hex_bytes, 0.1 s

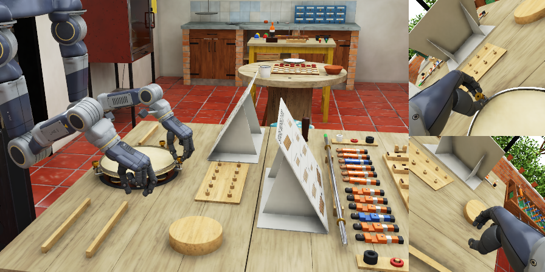R -181 522 1074, 0 100 0, 100 0 -9, 31, tips 15 24 125, 23 70 125, 6 70 125, -10 40 66, -21 39 60. L -91 583 1456, 0 100 0, -91 -1 40, 13, tips 17 -32 124, 23 -61 125, 5 -60 125, -10 -40 60, -21 -40 54. Base. Camera 654, 0 33 94, 100 1 0

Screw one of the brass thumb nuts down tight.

800800800800800800AD38008008008008008008008008008008008008008008008008008007FB7FEA86FFB800800800800800800800800800800800800800800800800800800
